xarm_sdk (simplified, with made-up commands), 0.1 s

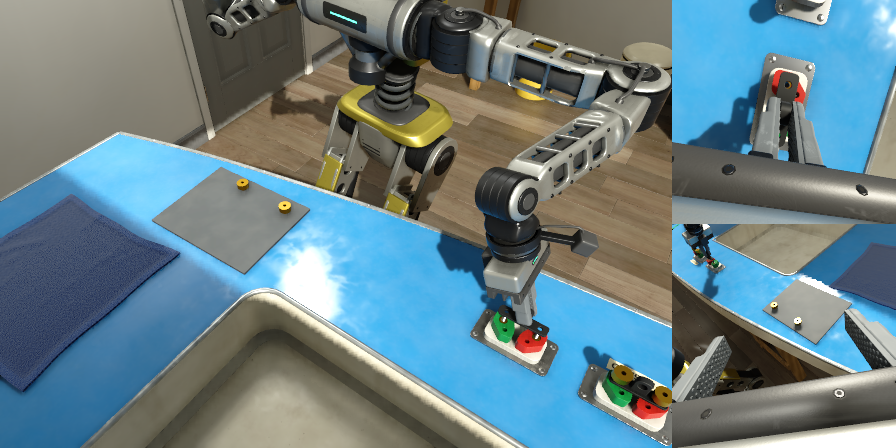R 250 -246 323, 46 77 -44, 86 -50 2, 110. L 310 569 78, -5 36 -93, 99 15 0, 10. Base. Camera 784 671 688, -48 -51 -72, -71 70 -3
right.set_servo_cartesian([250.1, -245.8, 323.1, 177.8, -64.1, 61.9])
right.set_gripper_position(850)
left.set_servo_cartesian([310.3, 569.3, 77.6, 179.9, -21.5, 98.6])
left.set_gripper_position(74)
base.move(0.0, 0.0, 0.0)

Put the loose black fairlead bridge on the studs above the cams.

left.set_servo_cartesian([310.3, 569.3, 73.6, 179.9, -21.5, 98.6])
left.set_gripper_position(0)
